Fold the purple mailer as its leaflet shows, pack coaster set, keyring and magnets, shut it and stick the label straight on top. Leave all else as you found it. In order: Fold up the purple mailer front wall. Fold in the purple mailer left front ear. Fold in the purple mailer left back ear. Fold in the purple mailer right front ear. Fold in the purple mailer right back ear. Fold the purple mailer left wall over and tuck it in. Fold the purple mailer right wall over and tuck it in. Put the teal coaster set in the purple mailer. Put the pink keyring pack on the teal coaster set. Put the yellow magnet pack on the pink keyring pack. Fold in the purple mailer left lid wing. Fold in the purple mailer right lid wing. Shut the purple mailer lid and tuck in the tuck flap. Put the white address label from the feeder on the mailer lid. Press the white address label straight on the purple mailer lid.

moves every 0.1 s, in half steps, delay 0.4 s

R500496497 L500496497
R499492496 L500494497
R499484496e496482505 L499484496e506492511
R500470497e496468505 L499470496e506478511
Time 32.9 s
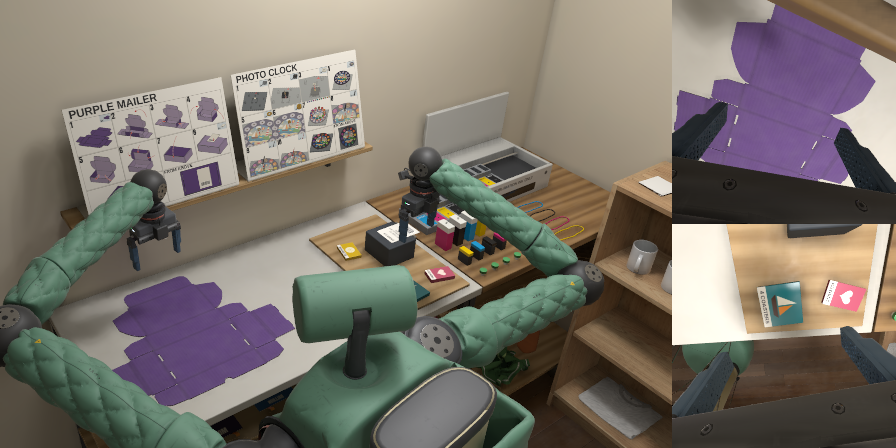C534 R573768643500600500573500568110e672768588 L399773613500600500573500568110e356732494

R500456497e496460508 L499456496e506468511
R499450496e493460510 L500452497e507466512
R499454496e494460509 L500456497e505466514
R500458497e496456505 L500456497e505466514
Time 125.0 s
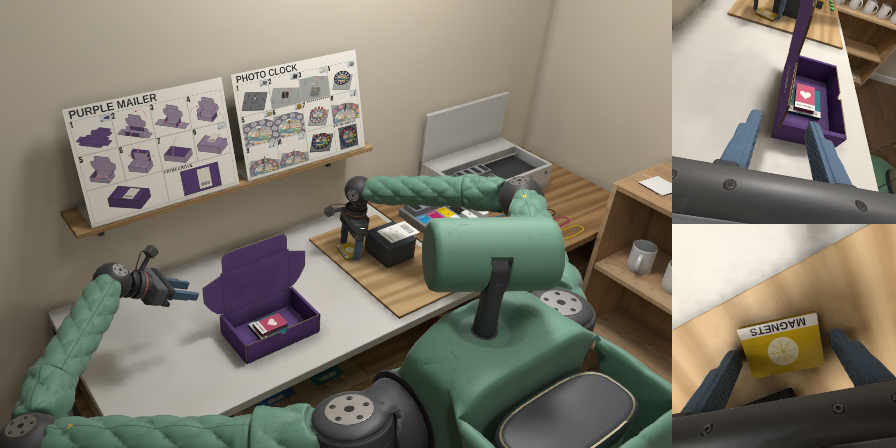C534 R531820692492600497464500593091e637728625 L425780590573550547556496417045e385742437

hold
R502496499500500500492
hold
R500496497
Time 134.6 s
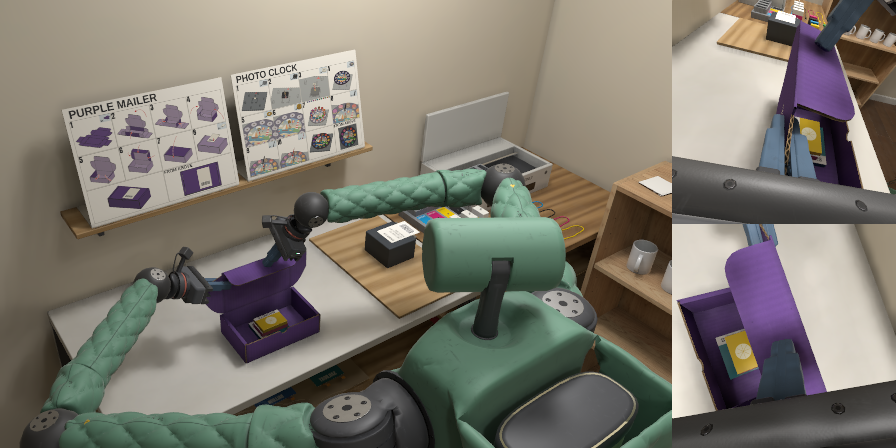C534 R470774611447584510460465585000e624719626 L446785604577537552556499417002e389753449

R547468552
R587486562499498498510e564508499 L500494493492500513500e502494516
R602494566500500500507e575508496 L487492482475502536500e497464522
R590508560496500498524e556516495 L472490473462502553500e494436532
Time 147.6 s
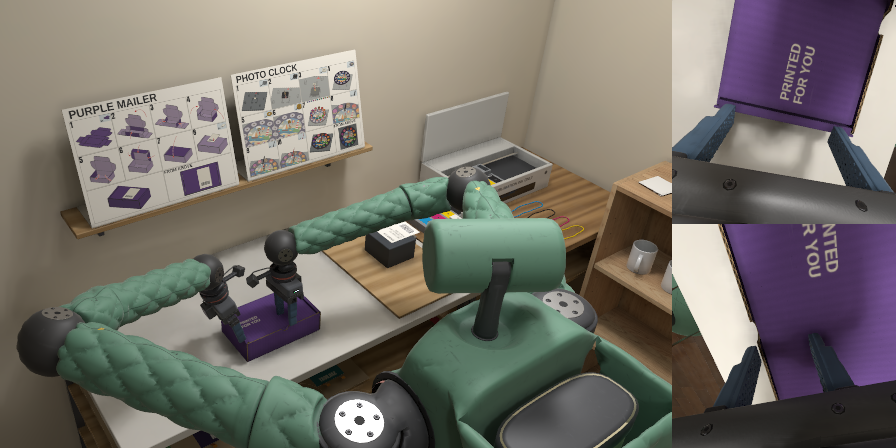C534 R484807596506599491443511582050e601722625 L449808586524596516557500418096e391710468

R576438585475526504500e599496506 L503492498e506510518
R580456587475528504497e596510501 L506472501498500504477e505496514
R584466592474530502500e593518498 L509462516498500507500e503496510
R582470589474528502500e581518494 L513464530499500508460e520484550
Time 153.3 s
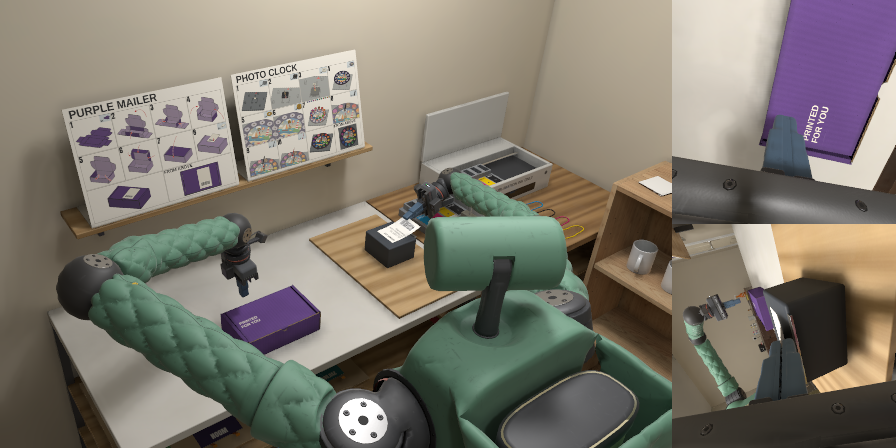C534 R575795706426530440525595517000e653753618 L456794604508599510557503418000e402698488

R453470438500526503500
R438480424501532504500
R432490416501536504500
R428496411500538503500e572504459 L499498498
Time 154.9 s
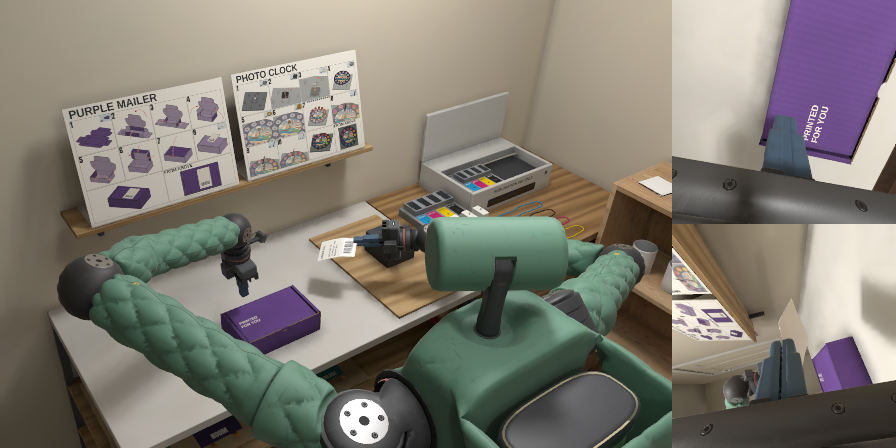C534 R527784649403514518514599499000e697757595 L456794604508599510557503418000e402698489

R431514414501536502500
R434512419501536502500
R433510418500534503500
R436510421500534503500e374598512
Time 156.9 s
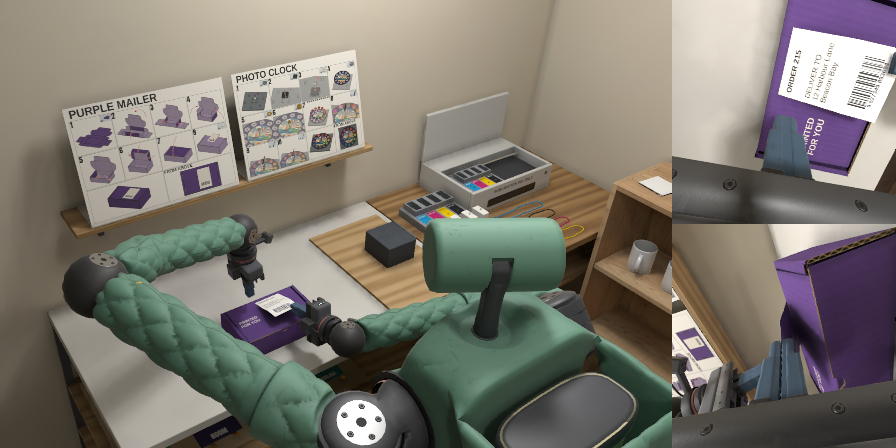C534 R488802599438520576504598478000e639793604 L463798608508599510557503418000e406701497

L503520498
L499510496
R500498497500498500513
hold
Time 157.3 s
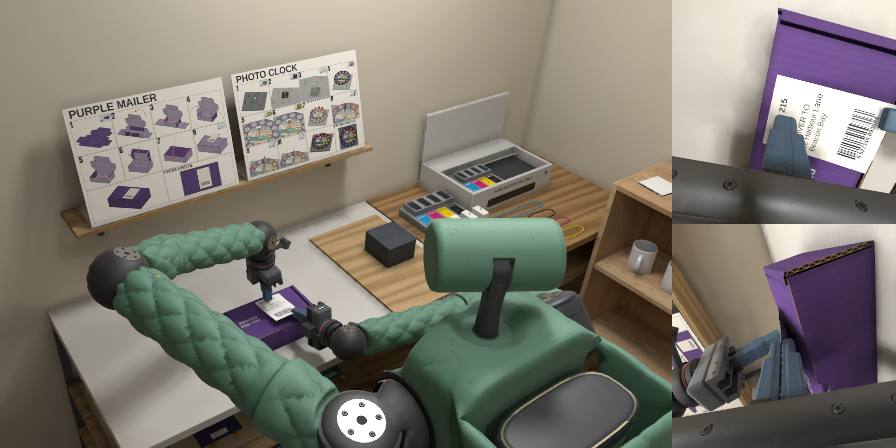C534 R489803599438520576505598479000e639794604 L471806613508599509557503418000e411705504

R500498497500500500500
hold
R499496496
R506494485
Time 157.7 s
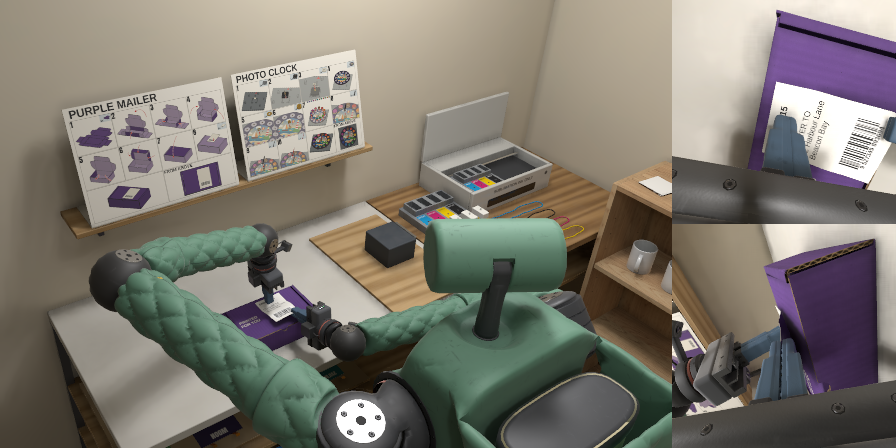C534 R489803599438520576505598479011e640794604 L472807613508599510557504418000e411706504

R517492472
R529492458e511502494
R538486447500500500517e512502493
R540460443e510498497
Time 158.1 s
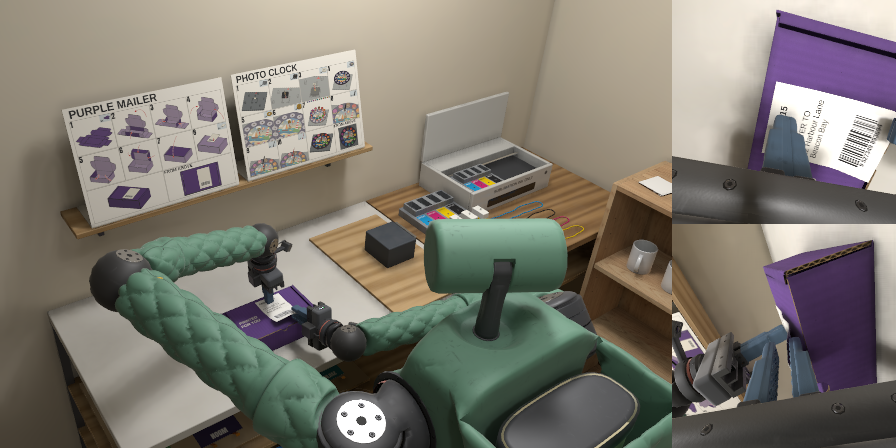C534 R489803599438520576505598479013e640794604 L472807613508599510557504418000e411706504

R541434442500500500540e505494504 L502506496
R537422450500500500531e497486510 L500496497
R532422456502500499515e491486512 L506484488499500498528
R528426464e488484511 L533484450e493490488
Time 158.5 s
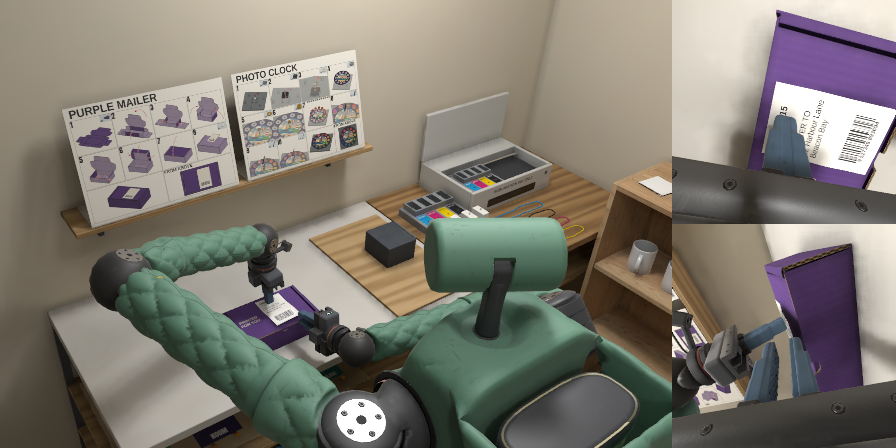C534 R496801589438520576505597478014e643795602 L472807613508599510557504418000e411706504

R522436469e487486510 L555494416e487486480
R512460479e492492506 L541512434
R503484490e497496502 L517520472
R500498500 L502504499
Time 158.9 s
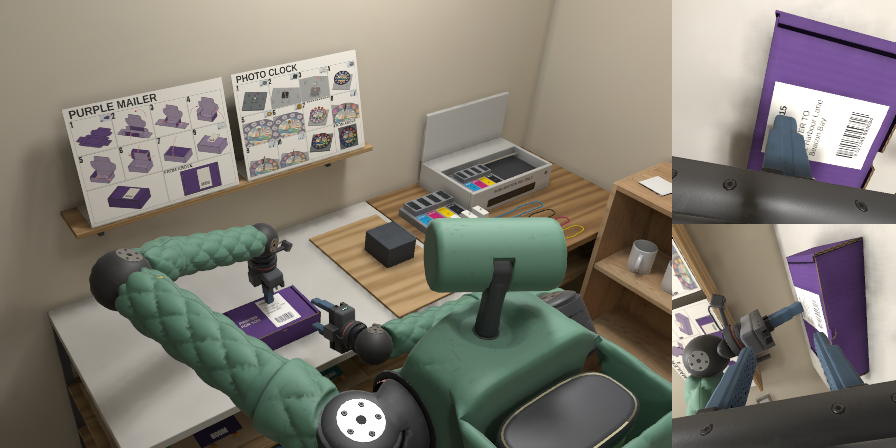C534 R504785580438520576506598479060e642792604 L473806612508599509557503418012e410703503

L500484507500500500500
L506482528
L514490545
L511510532
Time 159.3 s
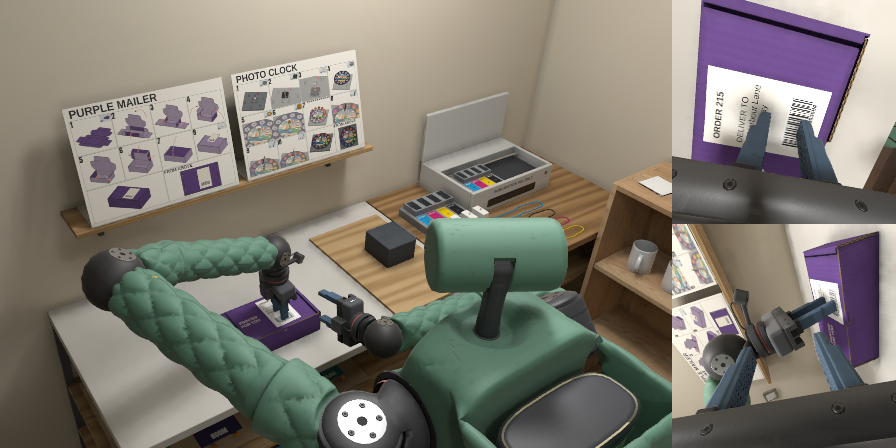C534 R506778576438520576506598479060e640791605 L480808601508599509557503418028e409702501

L504520509
L499502498e506508508
L493484490
L463482470
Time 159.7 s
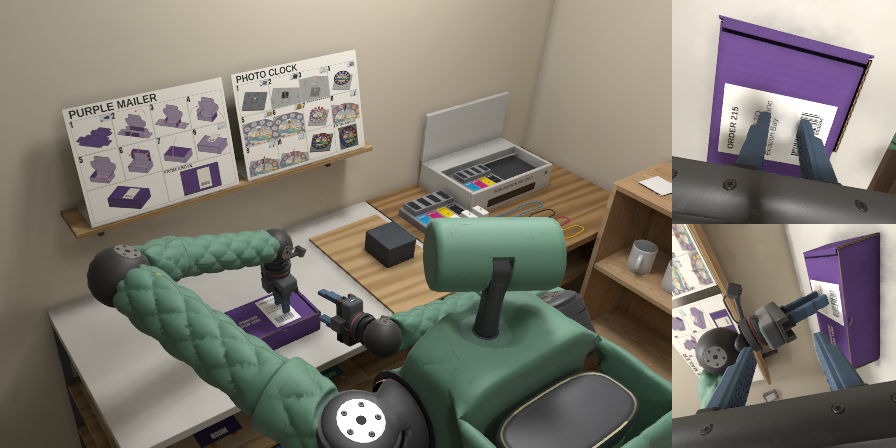C534 R506778577438520576506598479060e640791605 L482806608508599509557503418028e412704506

L436492455e460502447
L448512461
L482522483
L502518499
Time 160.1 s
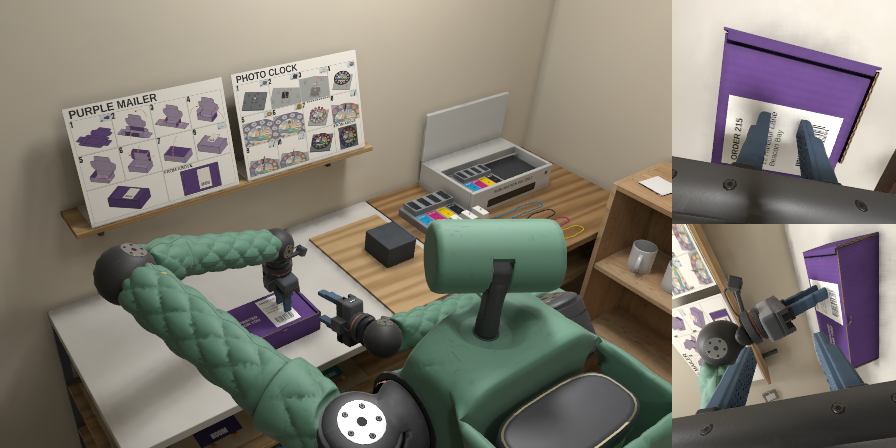C534 R506778577438520576506598479060e640792605 L481806608508599509557503418028e410703503

hold
R500500500
hold
L502512499
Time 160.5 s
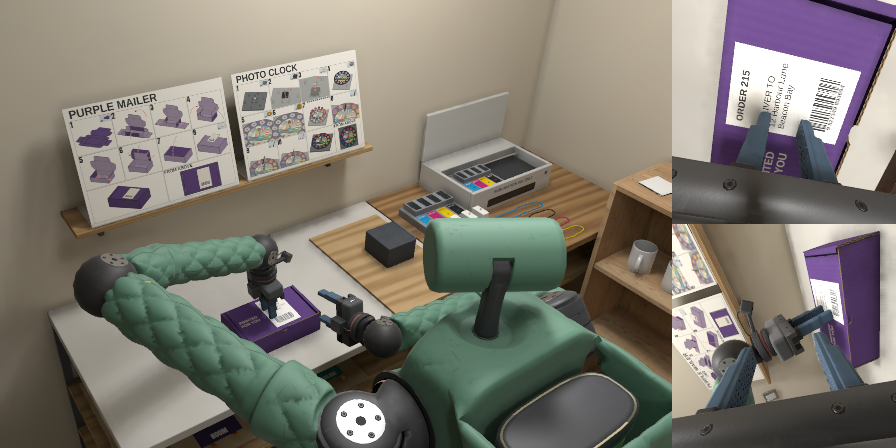C534 R506778576438520576506598479060e641791605 L472808602508599510557504418028e406703498

hold
R498496497
hold
R498496497
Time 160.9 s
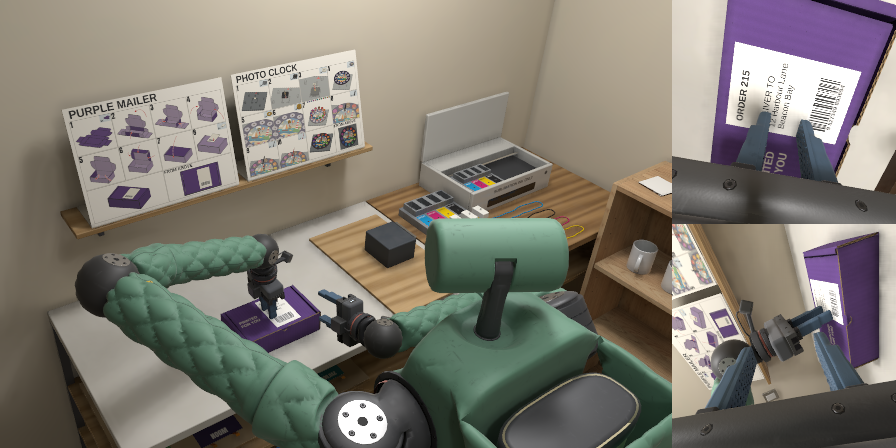C534 R506779576438520576506598479060e641791605 L472808602507599509557503418028e407703498

hold
hold
hold
L502488499
L497464492502500499520
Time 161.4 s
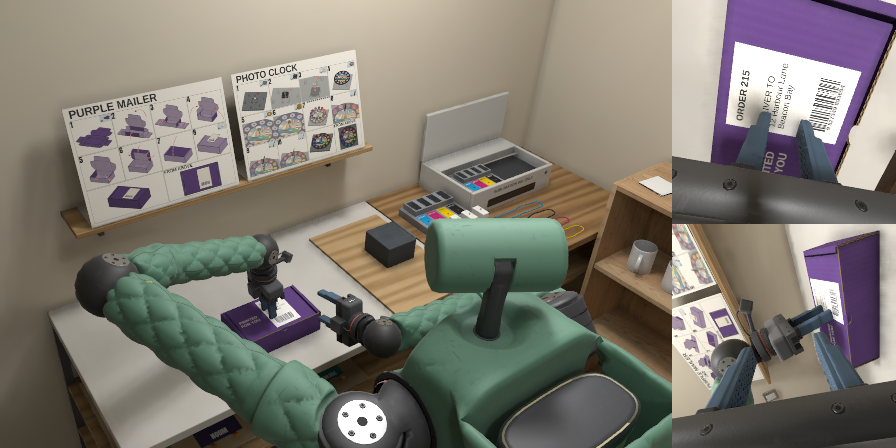C534 R506778576438520576506598479060e640791605 L472808602507599509557503418028e406703498

L472434456e473468448
L445420414502500499539e456460411
L435420396e450464390
L436426398500500500514
L445438414
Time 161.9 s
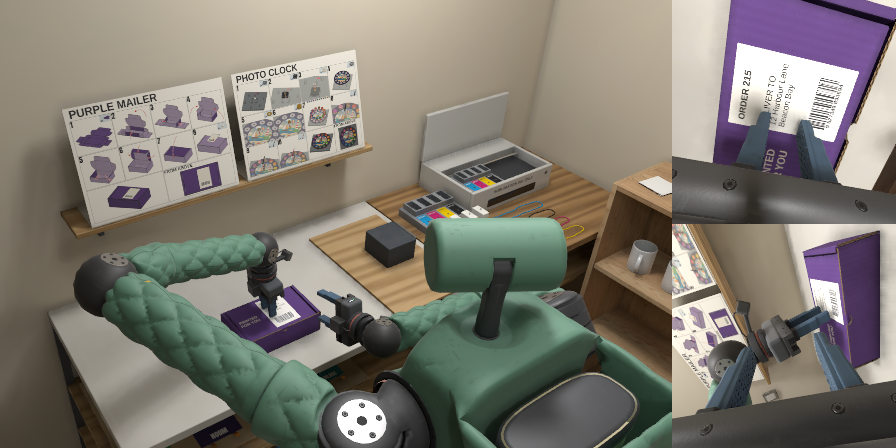C534 R506779577438520576506598479060e640791605 L471803601508599510557503418034e404699492

L455448434
L475470464e488494461
L493490488
hold
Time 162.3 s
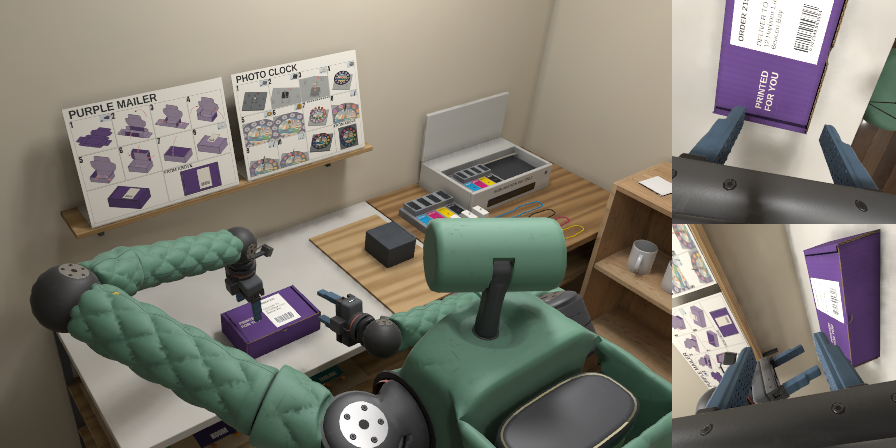C534 R506778576438520576506598479060e640791605 L458787580508599511557504418080e393692467

hold
hold
hold
L503494498
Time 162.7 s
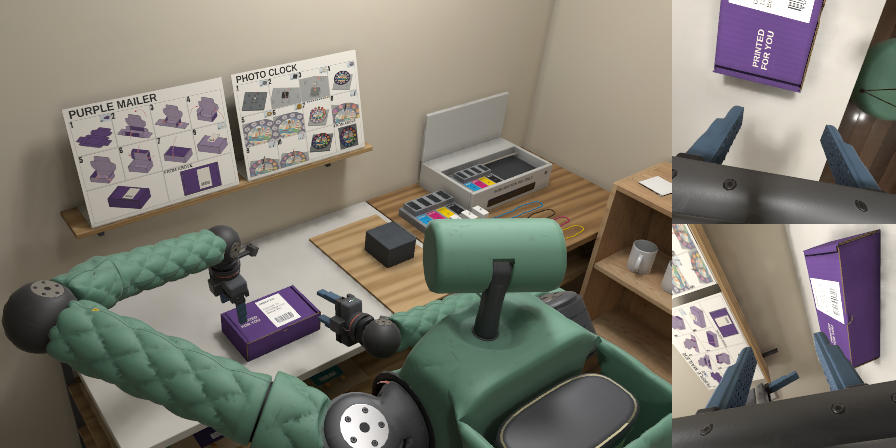C534 R505778576438520576506598479060e640791605 L453782573508599510557504418080e392690461

L505494496
hold
hold
hold
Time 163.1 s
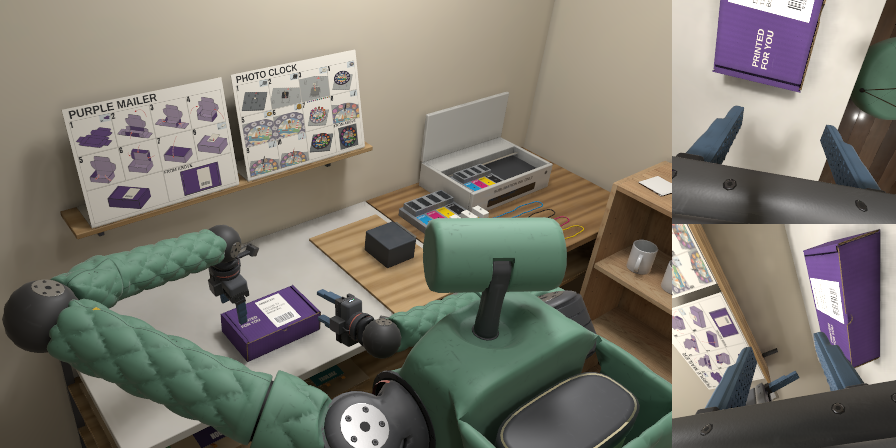C534 R505778576438520576506598479060e640791605 L453782573508599510557504418080e392690461

hold
hold
hold
hold
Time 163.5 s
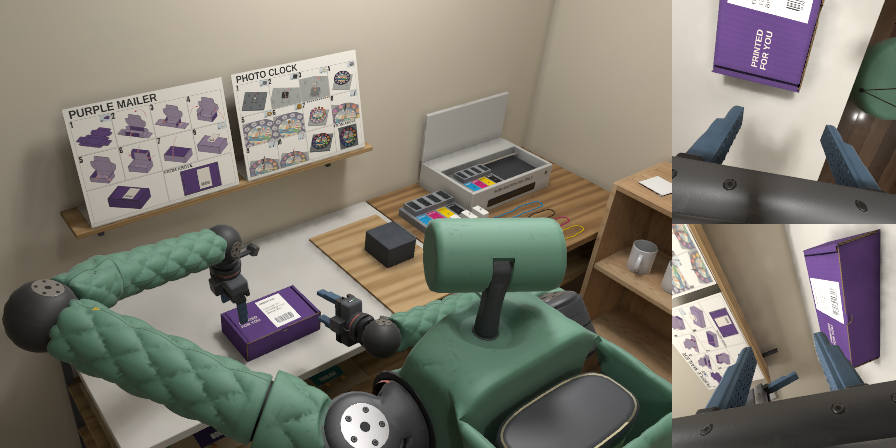C534 R505778576438520576506598479060e640791605 L453782573508599510557504418080e392690461

hold
hold
hold
hold
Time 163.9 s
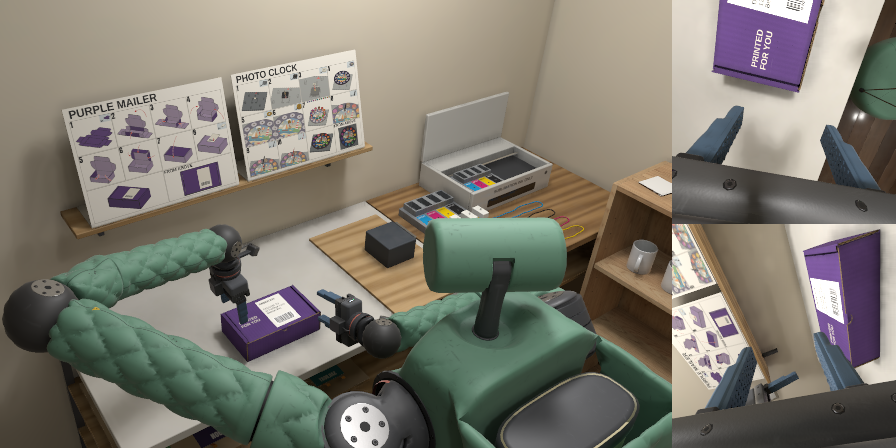C534 R505778576438520576506598479060e640791605 L453782573508599510557504418080e392690461

hold
hold
hold
hold
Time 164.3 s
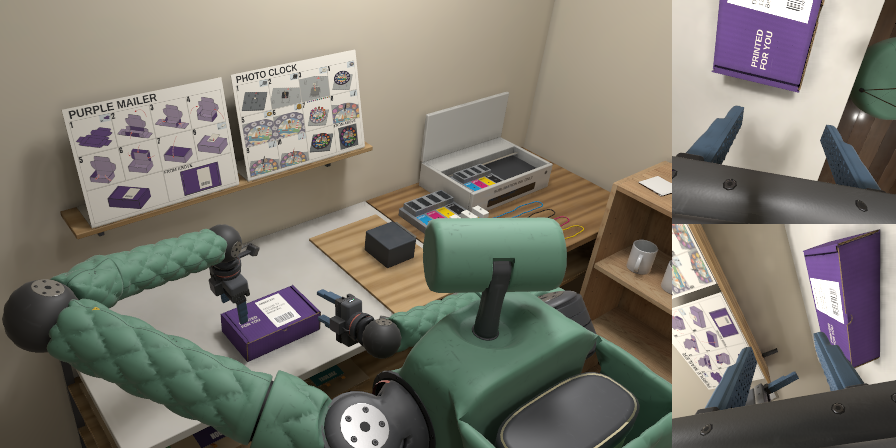C534 R505778576438520576506598479060e640791605 L453782573508599510557504418080e392690461

done
